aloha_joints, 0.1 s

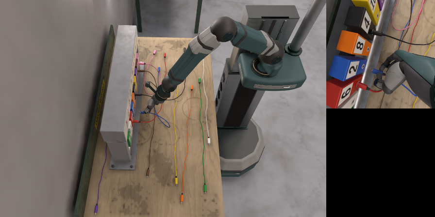R joints 75 48 100 4 131, 235 -607 109, 62 -58 -53, -63 3 -78, 2, tips 18 34 106, 18 57 108, 7 45 62. Torso joints 703. Base. Camera 991 -505 1340, -54 0 -84, 0 100 0
[1.315, 0.840, 1.752, 0.072, 2.294, 0.02, 0.018, 0.034, 0.106, 0.018, 0.057, 0.108, 0.007, 0.045, 0.062, 0.703, 0.000, 0.000, 0.000]

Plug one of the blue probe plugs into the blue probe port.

[1.324, 0.865, 1.692, 0.116, 2.274, 0.00, 0.018, 0.039, 0.104, 0.019, 0.052, 0.105, 0.007, 0.045, 0.063, 0.703, 0.000, 0.000, 0.000]
